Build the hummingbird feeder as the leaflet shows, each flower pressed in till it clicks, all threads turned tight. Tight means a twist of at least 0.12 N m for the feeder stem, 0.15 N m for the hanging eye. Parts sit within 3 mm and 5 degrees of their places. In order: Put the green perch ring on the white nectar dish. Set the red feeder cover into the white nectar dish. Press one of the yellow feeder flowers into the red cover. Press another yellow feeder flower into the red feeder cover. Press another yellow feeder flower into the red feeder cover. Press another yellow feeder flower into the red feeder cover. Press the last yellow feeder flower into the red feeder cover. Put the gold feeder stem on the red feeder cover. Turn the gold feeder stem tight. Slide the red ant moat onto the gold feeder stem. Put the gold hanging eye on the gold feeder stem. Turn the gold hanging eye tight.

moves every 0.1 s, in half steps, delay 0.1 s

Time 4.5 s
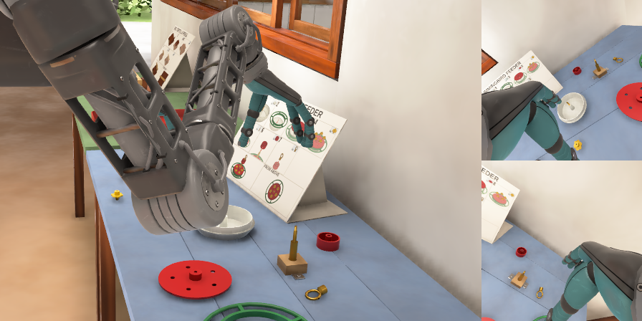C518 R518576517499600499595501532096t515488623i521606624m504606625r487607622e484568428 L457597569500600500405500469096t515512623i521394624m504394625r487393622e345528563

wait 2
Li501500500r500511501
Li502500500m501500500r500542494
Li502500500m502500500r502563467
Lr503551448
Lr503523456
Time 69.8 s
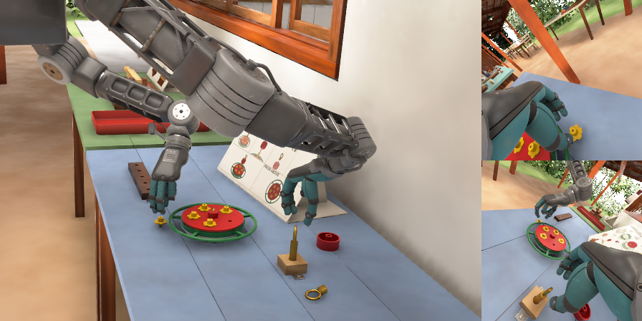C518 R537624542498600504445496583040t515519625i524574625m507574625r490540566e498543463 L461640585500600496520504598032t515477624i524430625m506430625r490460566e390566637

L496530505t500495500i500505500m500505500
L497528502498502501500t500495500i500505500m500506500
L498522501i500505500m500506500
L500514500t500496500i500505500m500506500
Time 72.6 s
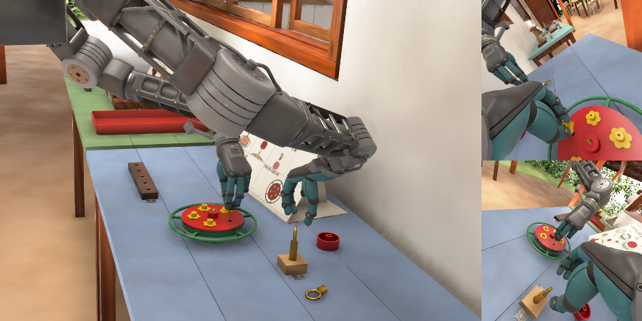C518 R537624542498600503445496583040t515519625i524574625m507574625r490540566e498543463 L502633579502600496455505589005t516465625i524445625m507445626r490457556e408564623

hold
hold
L500500500502500499500
hold
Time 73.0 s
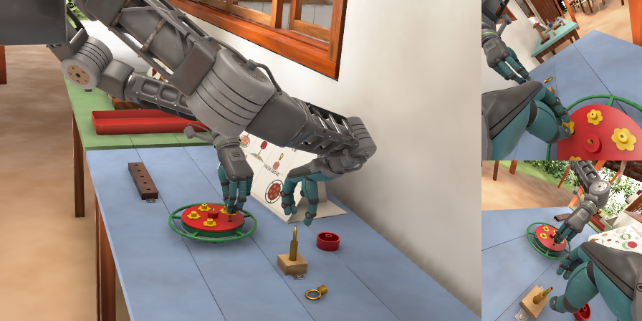C518 R537624542498600504445496583040t515519625i524574625m507574625r490540566e498543463 L502635579502600496453505588005t516465625i524445625m507445626r490457556e409565622

L500500500
hold
L499504503
L501508502
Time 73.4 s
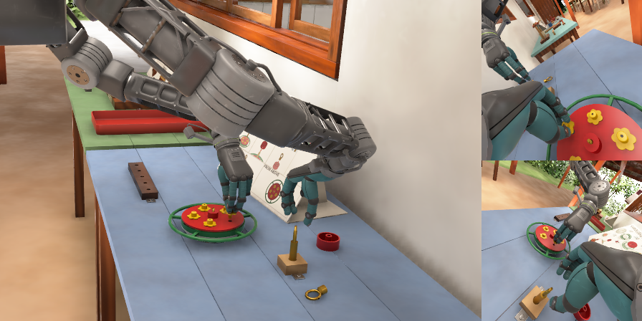C518 R537624542498600504445496583040t515519625i524574625m507574625r490540566e498543463 L502635579502600497453504588005t516465625i524445625m507445626r490457556e409565622

L501510502
L500508500
L500512500
L500514500
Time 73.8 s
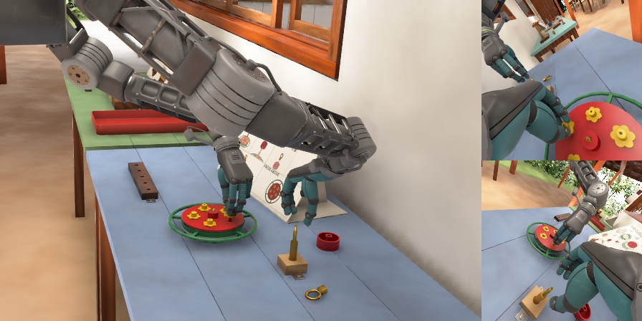C518 R537624542498600504445496583040t515519625i524574625m507574625r490540566e498543463 L502637579502600497453504588005t516465625i524445625m507445626r490457556e409565621

L500510500
L500504500
hold
hold
L500512500
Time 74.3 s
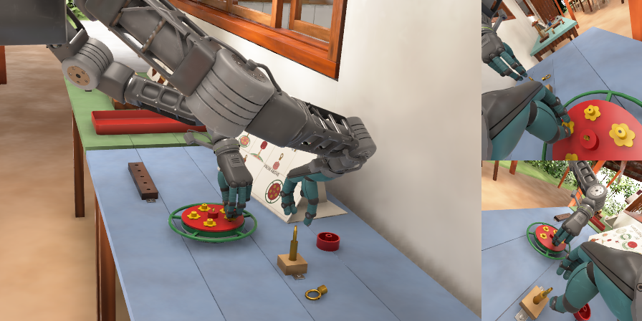C518 R537624542498600504445496583040t515519625i524574625m507574625r490540566e498543463 L502638579502600496453504588005t516465625i524445625m507445626r490457556e409565620

L498522501
L496528500
L492530502
L491530501
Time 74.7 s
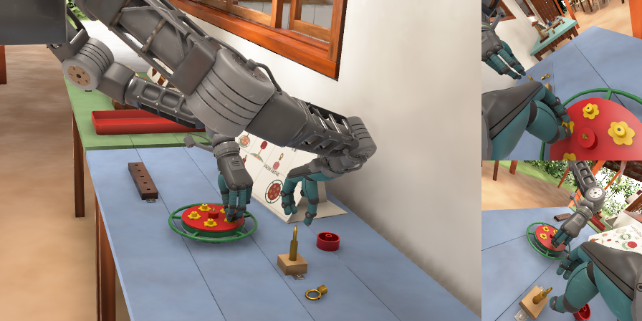C518 R537623542498600504445496583040t515519625i524574625m507574625r490540566e498543463 L503640579503600496453505588005t516465625i524445625m507445626r490457556e410565619

Lt500491498i499503499m499505498r500500501
Lr500501502
hold
R499502498t500506500i500495500m500495500 L490526503t500492498i499501500m500503499r500501502
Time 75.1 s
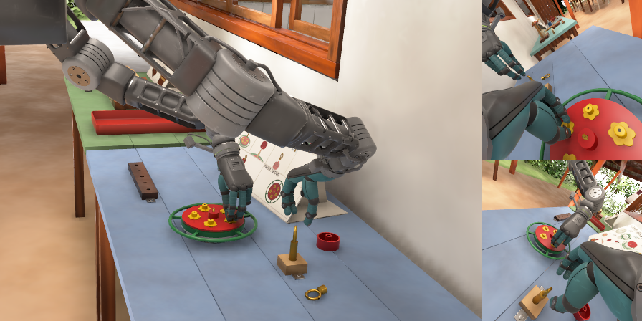C518 R537624542498600504445496583040t515519625i524574625m507574625r490540566e498543463 L503640579503600496453505588005t515466625i524446625m506447625r490457557e410565619

R495522496 L495512503t500497499i500500501m500501500r500500499
R494546494t500506500i500495500m500495500 L498498501500500500500t500500499i500498500m500498500r500499498
R492558495t500506500i500495500m500494500 L500482500t500503500i500496500m500496500
R496556498t500506500i500495500m500495500 L500470500497496499500t500505500i500495500m500495500e494496520
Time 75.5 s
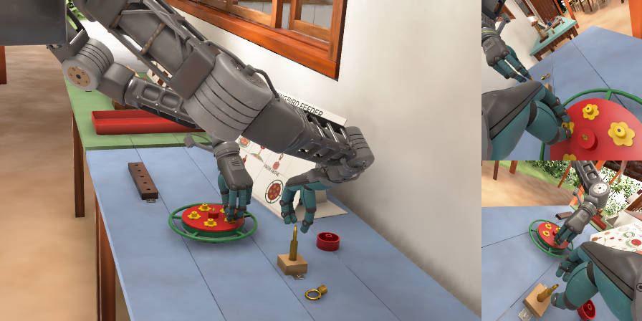C518 R536630541498600504445496583028t515526625i524569625m506569625r490540566e497545464 L503640579503600496453505588008t515467625i524444625m506445625r490457556e410565619

R499546498t500506500i500495500m500494500 L499460505489484502500t500516500i501483500m500481500r500502504e479502527
R500536500t500505500i500495500m500494500 L491466512480468505500i500482500m500481500r500501505
R499524498t500506500i500495500m500494500 L481478519470456509500t500510500m500486500r500501505
R500516500t500506500i500494500m500494500 L475488524466448509500t500503499r500501505
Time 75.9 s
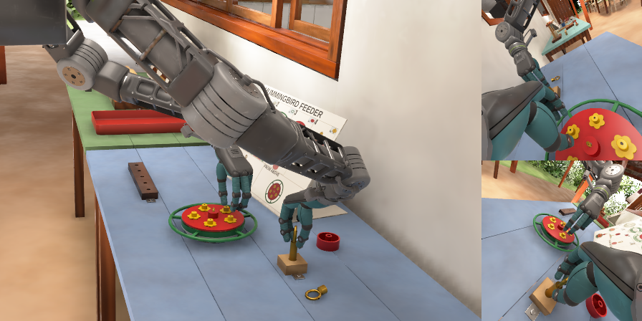C518 R536638541497600504445496583014t515533625i524562626m506561626r490540566e496549469 L502633580502599487440511579039t515481625i524427625m506426625r490458560e405566624

Rt500502500i500494500m500499500 L473496528463446508500r500501505
Rt500502499i500498500m500498499 L472500527463444508500r500501504
R499502498t500509497i499497499m500496498r500500499 L470504528463444508500
Rt501515495i498495498m499493497r500500497 L470504528463444508500
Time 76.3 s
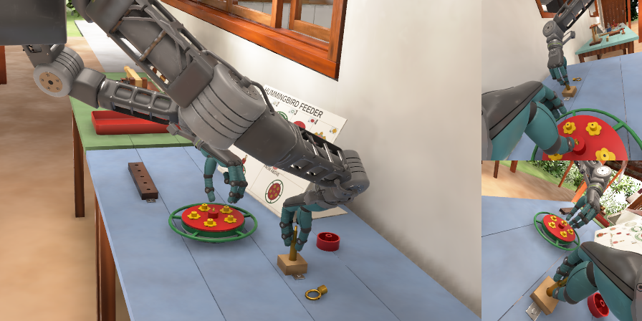C518 R536640541498600504445496583010t515534625i525559626m507559626r490540566e496550470 L496631584505593464414523546043t515482624i524424625m506424625r490460566e390572626

Rt501514496 L470504528465446507500
Rt501512496r500500497 L469504526465446507500
Rr500500497 L471506525463446508500
Rr500500497 L470506523463444508500
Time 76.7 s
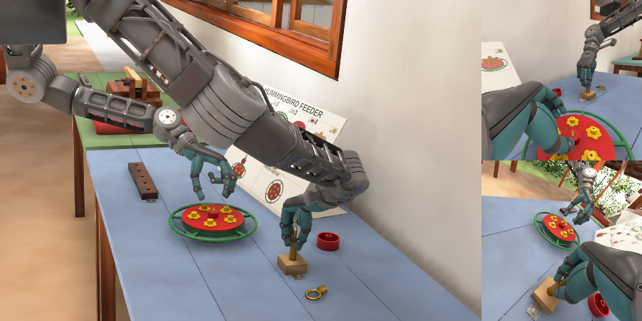C518 R536640541498600504445496583008t515536625i524559626m506559626r490540562e496550470 L491632589518582445403524504043t515482624i524424625m506424625r490460566e374576623

L473508521465444507500
R500498500r500501497 L477510516466448509500
R500486500 L485510509472458508500
R498470501 L491506505480470505500
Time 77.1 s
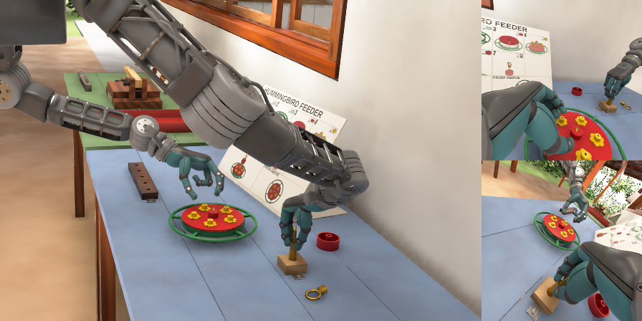C518 R536639541498600504445496583008t515536624i524559626m506559626r490541559e496550470 L486633593536568436408514463043t515482624i524424625m506424625r490460566e361579613

R488452512i499494498r500501498 L495504503489482502500
R473442525 L498504501494490501500
R451452546t501513496i499493497e503482477
R434470561t501515495m500493497r500501499e501492490
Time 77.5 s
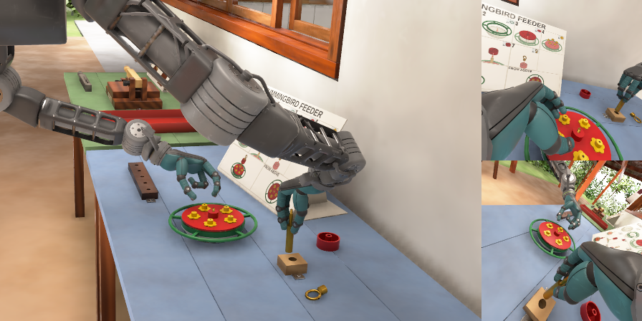C518 R532630544498600503445496583008t515536624i524559626m506559626r490542557e496547465 L485633594543564436413509451043t515482624i524424625m506424625r490460566e358580606

R423482570t501516494i498492497m500492496e499502503
R421482574e498508508
R422480573e499508514
R424480572 L500500500
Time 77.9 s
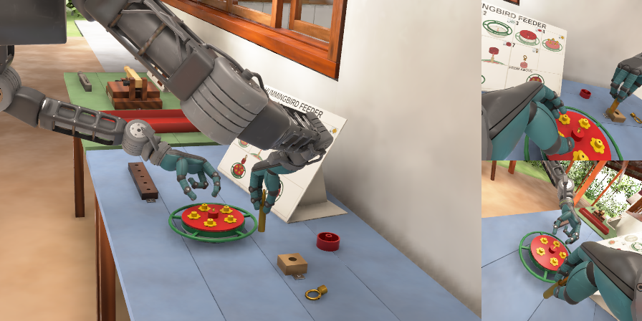C518 R517626558498600503445496583007t515537624i523559625m506559625r490543556e496546465 L485633594543564436413509451043t515482624i524424625m506424625r490460566e358580606

R423482570
R423482570
R423484570
R426486568
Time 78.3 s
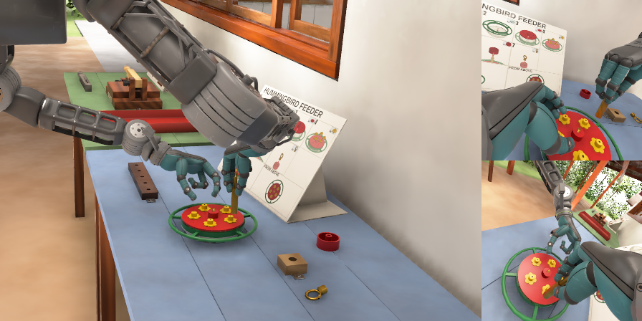C518 R501622573498600503445496583007t515537624i523559625m506559625r490543556e496549470 L485633594542564436413509451043t515483624i524424625m506424625r490460566e358580606

R446498549
R469506530
R488510512
R495508503
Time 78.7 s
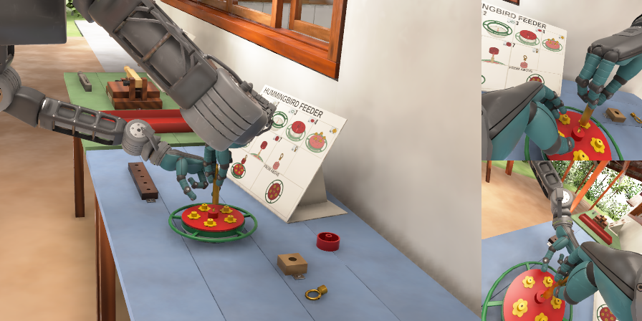C518 R492622582498600503445496583007t515537624i523559625m506559625r490543556e495552476 L485633594542564436413509451043t515483624i524424625m506424625r490460566e358580606

hold
hold
hold
hold
R499504498504500500500 Lt500504500i500495500m500496500
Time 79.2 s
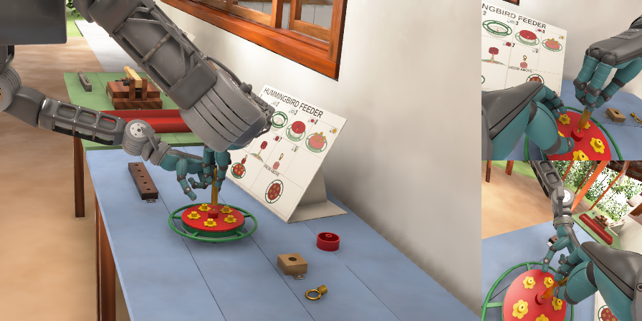C518 R491623582498600503445496583007t515537624i523559625m506559625r490543556e495553477 L485633594542564436413509451043t515483624i524424625m506424625r490460566e358580606

R498508497507500500500 L500502500
R498510497 L500514500500498500500
R500508500 L501526502i500499500
R501508502 L501530502
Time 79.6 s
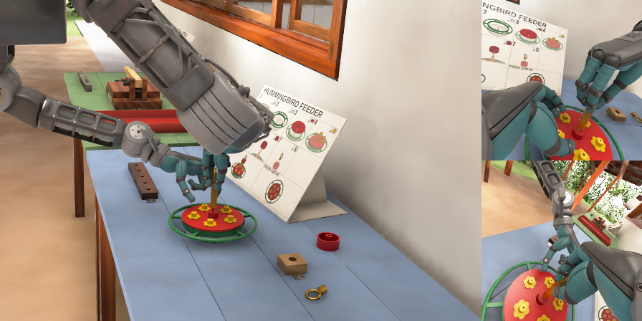C518 R491624581498600506445493583007t515537624i523559625m506559625r490543556e494554475 L485635594543564436414509450051t515486624i524420625m506420625r490460566e358580606

R500510500 L502526503
R500510500 L500520500
R500508500 L500514500
L496518500
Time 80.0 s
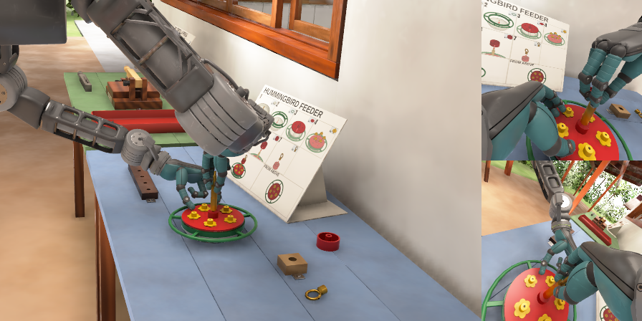C518 R491626582498600506445493583007t515537624i523559625m506559625r490543556e493554476 L486640594543564436414509450051t515486624i524420625m506420625r490460566e360579609

L492522502
L491522501
Rt500515495m500492497 Lm498498500
L492518498t496501501m498498501
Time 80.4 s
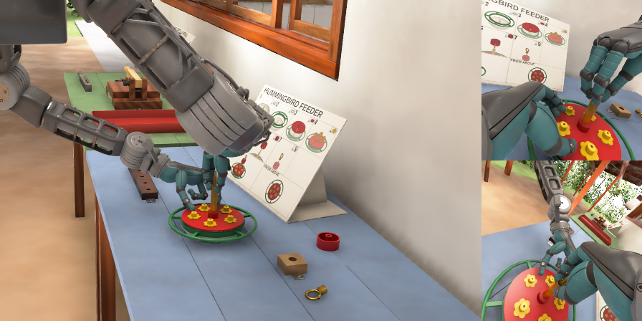C518 R491626582498600507445493583007t515537624i523559625m506559625r490543556e493554476 L486641594544563436414510450051t518486624i524420625m509421625r490460566e361579611

Lt495501501
R499502498500504500500 L493518500t494502501m497499502
R498500501498518501500 L492522498t493502500
R497500502497534502500 L490524499t492502500
R497500502494556501500e466524474 Lt491502499m496498501
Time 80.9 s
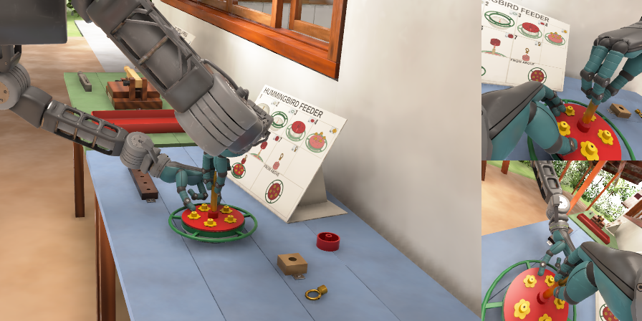C518 R491626582498600507447493584007t515536624i523559625m506559625r490543556e493554475 L486641594544563436414510451050t519486625i524420625m509421625r490460566e361579612

R497502502493574500500e439548472
R498502504489586497500 Lt490502499m495497502
R499502503484592500500 Lt489503499
R502502503480598502500t502515495m500493497e418560524 Lt488503499m494497502
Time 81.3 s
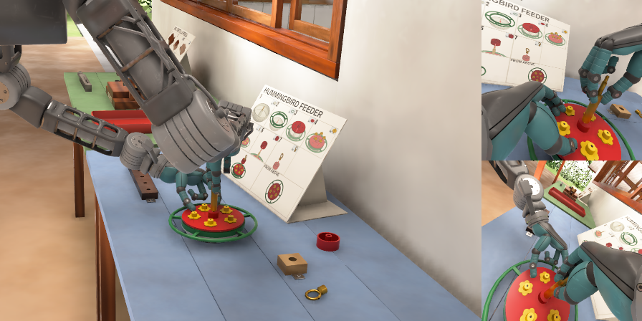C518 R491626582499600502486498599007t514536624i523558625m506558625r490543556e483562470 L486641594544562436414510450051t519486624i524420625m509420624r490460566e360579612

R504502502479608508500 Lt488503499
R507502500475616513500 Lt487503499m494497502
R508504498478620518500 Lm494497502
R509504495482620520500e443530579 L488526500501500506500t487503499m494497502
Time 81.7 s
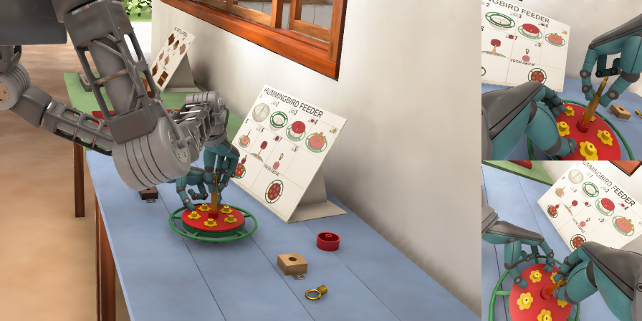C518 R491626582490599489561515578008t515535625i523558625m506558625r490543556e466573479 L486641594545562436414511450051t518486624i524420625m507420625r490460566e360579612

R504502491490620515500i499495498m499494498e453518568 Lm494496502
R501502490495620508500e477508554 Lt487503499
R498502489499620503500e479504550 Lt487503499m494496502
R498502489500618500500e465506558 Lt486503499
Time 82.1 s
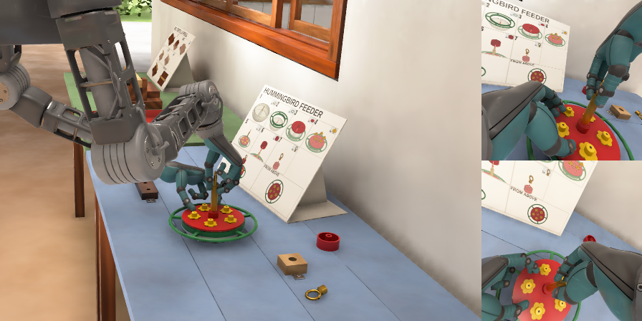C518 R491627582472596499596528505009t515534625i524558625m506557625r490543556e456578493 L486641594545562436414511450051t516486624i524420625m507421625r490460566e360579611

R497500490500618500500t500517494m500497498e445506568
R495502491499616503500e460500566 Lm494495502
R496502493499582503500e488496542 Lt486503499
R499500494498538501500
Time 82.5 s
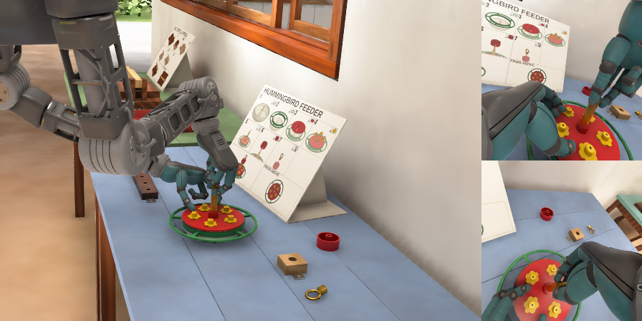C518 R491627582479596518575528440008t515534625i524558625m505556625r490543556e448579505 L486641594545562436414511450051t516487624i524420625m506421625r490460566e360579611

R499500494 Lm495494503
Lm495493503
Rt501515496i499496499m501497500
R500502496500496500500t500506499i500498500m500499500
R500502500500490500500t500499500i500501500m500501500 Lt486503499m495492502
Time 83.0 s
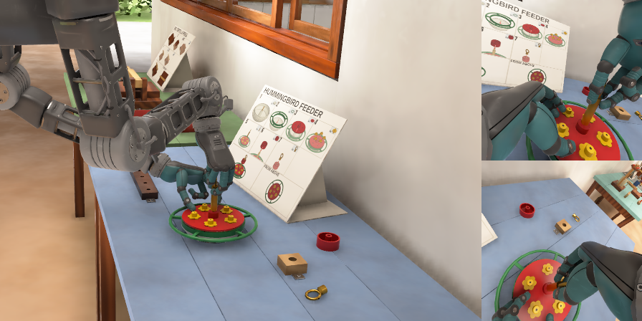C518 R491627582484596523556528422008t514533625i524557625m506557624r490543556e448578508 L486640594545562436414511450051t515487625i524420625m506421625r490460566e360579611

R502502503500456500500t500498500i500503500m499504500
R503502505500414500500t500496499i500505500m500506500
R503500505500386500500t500496499i500507500m500507500r500499504e562494432 Lm496492502
R500500507500378500500i500504500r500499505 Lm496491502
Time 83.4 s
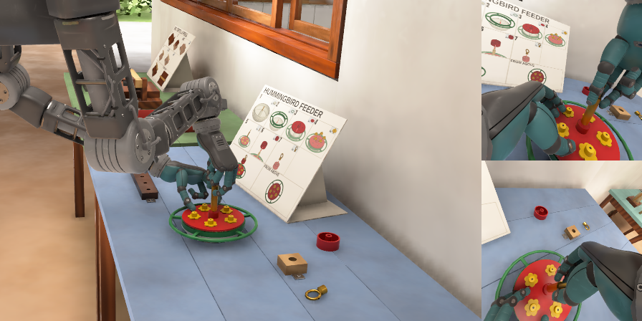C518 R491627582479596517576527440015t514530625i524560625m505559625r490543556e452578503 L486640594545562436414510450051t515486625i524420625m506421626r490460566e360579611

R498500508500376500500t501500500m501502501r500499505 Lt486504498
R495500508498376501500r500499505e571474440
R495498508500378500500t501502500i500500501r500499505e576468447
R495498508501378502500 Lm496491502
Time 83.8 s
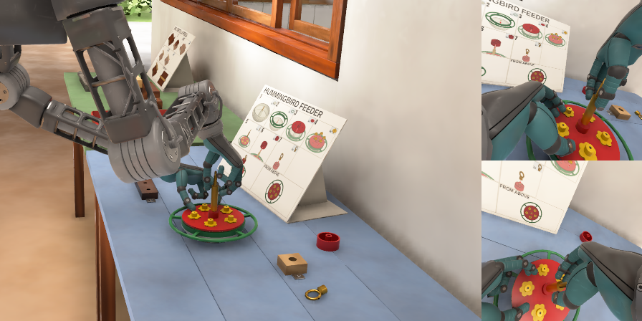C518 R492627582473596498596527507022t515528625i524564625m506564625r490541561e465575490 L486640594545562436414510450051t515486625i524420625m506420625r490460566e360579611

R493500504499378503500
R491498505501378502500m500501500r500500501
R491500505501378502500 Lt485505498m496490502
R490500503501378502500
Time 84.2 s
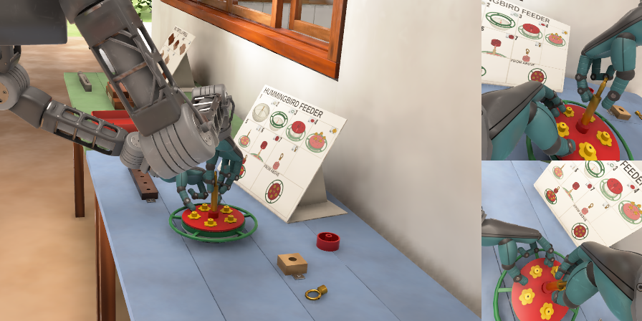C518 R491627582486596476551528582020t515529625i524564626m506564626r490540566e479568484 L486640594545562436414510450051t516486624i524420625m506420625r490460566e360579611

R491500501500378500500
R491498501500378500500 Lt485505498
R490500499499378503500
R490500499499378503500 Lm496490501
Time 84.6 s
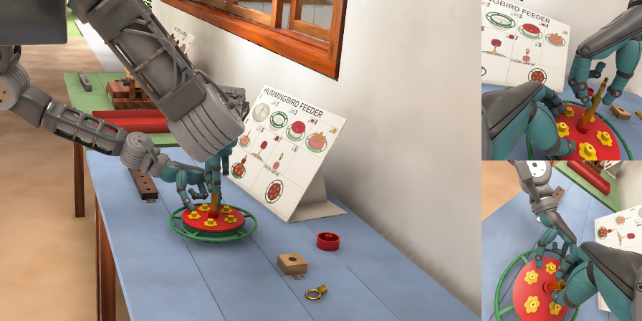C518 R491627582509596473473529592020t515529625i524564626m506565626r490540566e490560486 L486641594545562436414510450051t515486624i524420625m506420625r490460566e360579611

R492500498499378503500 Lt486505498
R493500497500378500500
R493498497500380500500
R494500494498380501500 Lt486506499m495492502
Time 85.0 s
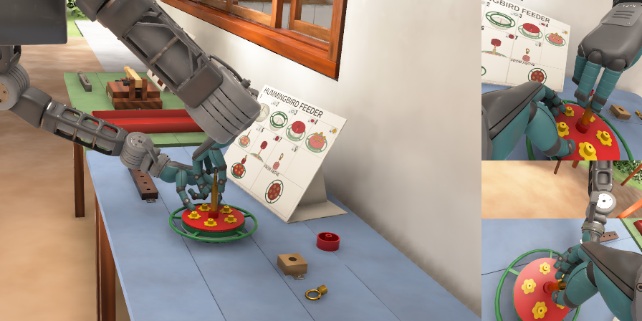C518 R491627582526596489413528540020t515529625i524564626m506565626r490540566e495554495 L486641594545562436414510450052t516486624i524420625m506418625r490460566e360579611

R497500495498380501500
R497500495498380501500 Lm495493503
R500500496497380499500
R500502496499384498500 Lt486506499
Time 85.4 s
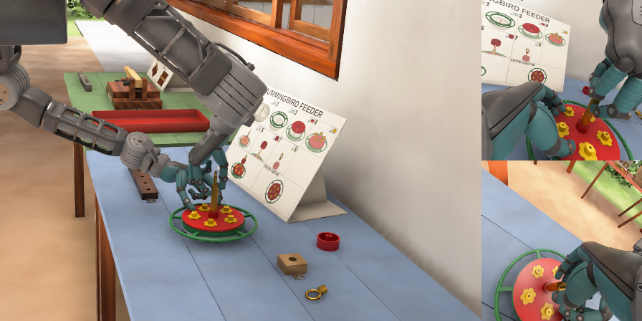C518 R490627582525596512412528461020t515529625i524564626m506565626r490540566e498550505 L486641594545562436414510450053t516487624i524420625m506418625r490460566e360579611

R499500498500418500500
R499500498498464501500
Lt486506499m496493502
R497502499
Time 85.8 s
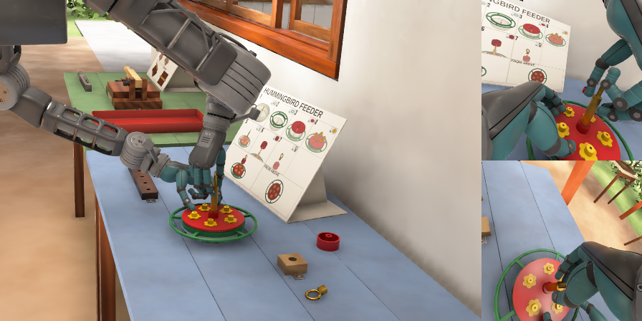C518 R491627582515596523448528419020t515529625i524564626m506565626r490540566e499547510 L486641594545562436414510450053t516487624i524420625m506419625r490460566e360579611

hold
Lm496494502
R495502499
hold
R495502499 Lt487506499
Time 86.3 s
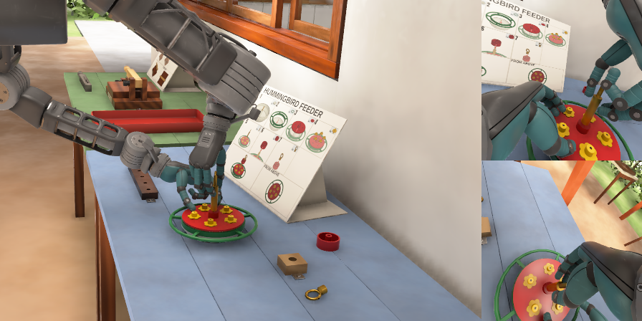C518 R490627582515596523448527419020t515529625i524564626m506565626r490540566e499547510 L486641594545562436414510450053t516487624i524420625m506419625r490460566e360579611

hold
hold
R497502499t500506500i500494500m500494500 L487526498
R497502499500502500500 L487524498
Rt500501500i500493500m500494500 Lm496494502
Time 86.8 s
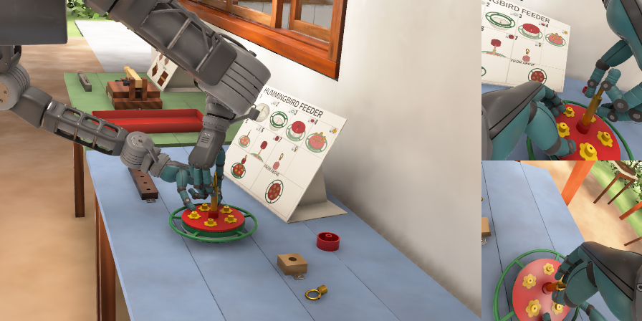C518 R490627582515596523448527419019t515530625i524563626m506564626r490540566e499547510 L486641594545562436414510450053t516487625i524420625m506419625r490460566e360579611

R496502498500502500500i500493499m500494499 Lm496495502
R496502498500504500500i500498499m500494499
R497502499500508500500t500501499m500495500
R498500501500516500500t500504499i499498500m499500500 Lt488506499
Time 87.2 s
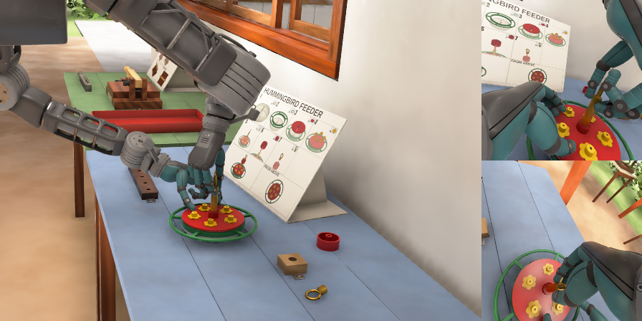C518 R490627582516596523446528421012t515529625i524557625m507555625r490540566e499547509 L486640594545563436414510450052t516487625i524420625m506419626r490460566e360579611

R498500501500528500500t501510498i499495499m500498499r500500499
R497500502500562500500t501514497i499493498m500496497r500500497e498508485
R496502505501594502500m500495497
R496502505503612501500i498493498m499494497r500500497
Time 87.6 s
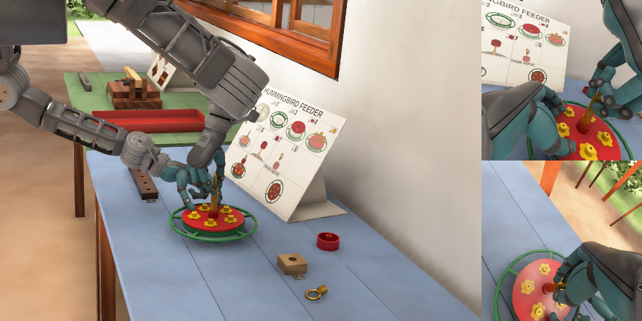C518 R490627582522596516424528441010t514531625i524556626m507556626r490540564e498548508 L486640594545563436414510450052t516487625i524420625m506419626r490460566e360579611

R498502504503618501500t503513496i498493497m499493496r500500497
R498502504501618502500t504515496i498492497m499492496
R500502504501618502500t504516495r500500497 Lm496496501
R501502502500618500500t504515495 Lt489506498
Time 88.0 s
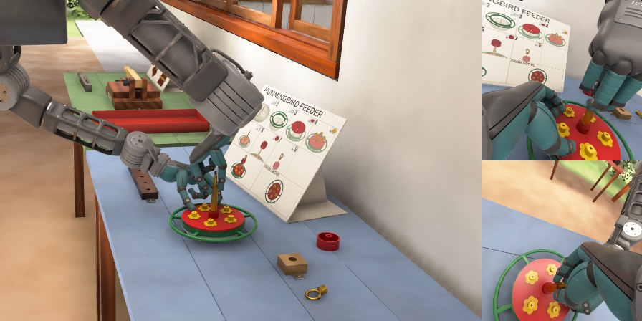C518 R490627583527596498404527506009t513532625i524556625m506556625r490540561e496553500 L486640594545563436414510450052t516487625i524420625m506419626r490460566e360579611

R501502502502618499500r500501497e487516447
R503502501502618499500i498492497m500492496
R503502498503616501500
R503502498501616502500t504514496r500501498 L487524498
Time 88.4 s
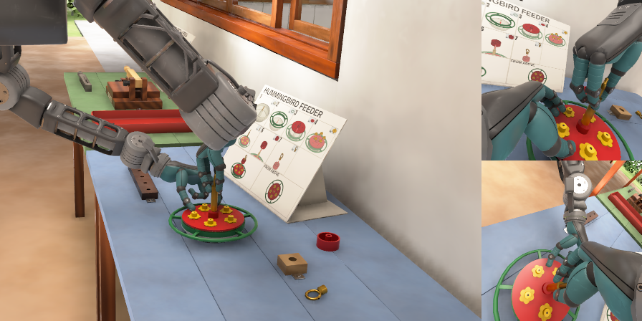C518 R491627583518596479439528574009t514532624i524556626m506556625r490541558e493557490 L486641594545562436414510450053t516488624i524420625m506419625r490460566e360579611

R502502496500618500500
R502502496500618500500 Lt490504499
R501502495500618500500
R500502493500618500500
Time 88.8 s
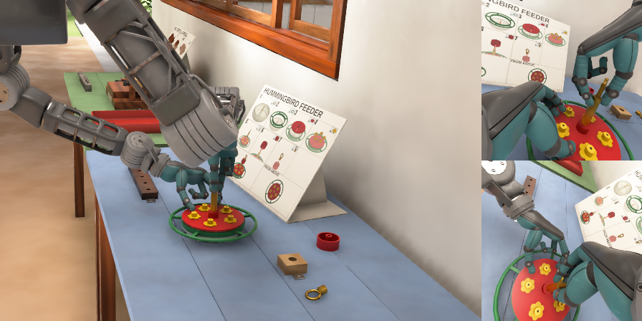C518 R491627583496596473513527595009t514533624i524556626m506556625r490542556e486563484 L486641594545563436414510450053t515488624i524420625m506419625r490460566e360579611

R500502493500618500500 Lt490504500m496497501
R499502491500618500500 Lt490503500
R498502492500618500500t504514496i497490496m500491496r499501500
R497502490500618500500
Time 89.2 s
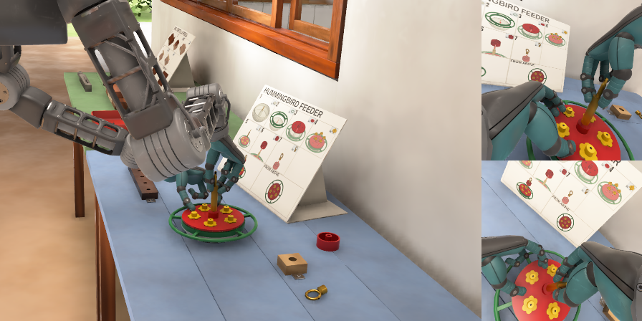C518 R492627582476596487584527547009t515533624i525556626m506556625r490542556e474571485 L486640594544563436414510450053t516487624i524420625m506419625r490460566e360579611

R495502491500618500500e435526551
R493502492498618501500e437520559
R491502494498618501500e437516566 Lt491503499
R490502495501618502500 Lm496498501
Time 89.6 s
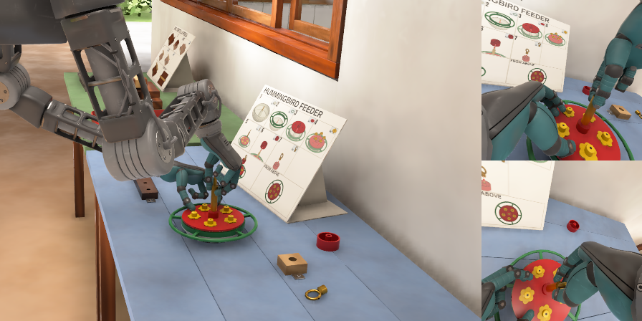C518 R491627582474596509591528470009t516532625i524556626m506555625r489543556e460577494 L486640594544563436414510450053t516487624i524420625m506419625r490460566e360579611

R491502496500610500500
R492502498498572501500 Lt491503500
Lm496499501
Lt491503500
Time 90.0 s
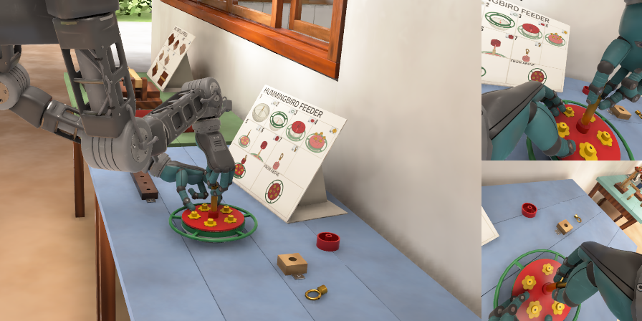C518 R491627582484596522557528422009t516531625i524556625m506555625r489543556e449578507 L486641594544563436414510450053t516487624i524420625m506419625r490460566e360579611

hold
Rt501511497i498493498m499495498
R496502500500498500500t500504499i499498499m500498499 Lm497500501
R497500502500488500500t500499500i500501500m500501500
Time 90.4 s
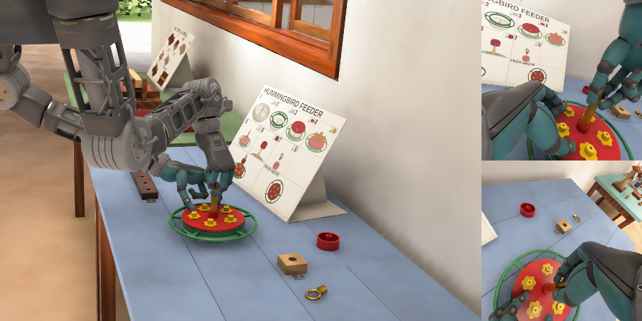C518 R491627582484596522557527422009t516531625i524556626m506555625r489543556e449578507 L486640594544563436414510450053t516487625i524420625m506419625r490460566e360579611

R499502503500450500500t500497500i500503500m501503500
R500502504500410500500t500495500i500504500m500505500e552498443
R502500503500386500500i500507499m500510500r500498504
R500500504500380500500t499500500i499506499m500509500r500499505 Lt491502499
